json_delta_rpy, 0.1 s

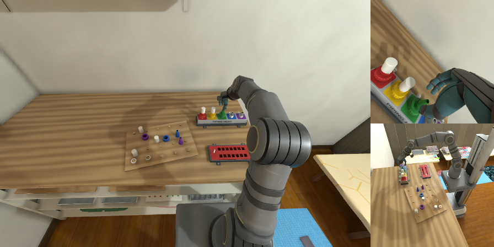R 592 -59 123, 2 1 -100, 100 2 2, 31, tips 11 17 104, 20 60 105, 6 60 105. Base. Camera 21 156 583, 70 -2 -72, -3 -100 0

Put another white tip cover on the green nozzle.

{"arm": {"position": {"x": -8.5, "y": 21.5, "z": -2.8}, "rotation": {"roll": 0.0, "pitch": 0.5, "yaw": 0.9}, "index": {"index_x": 0.0, "index_y": 1.2, "index_z": 0.0}}}
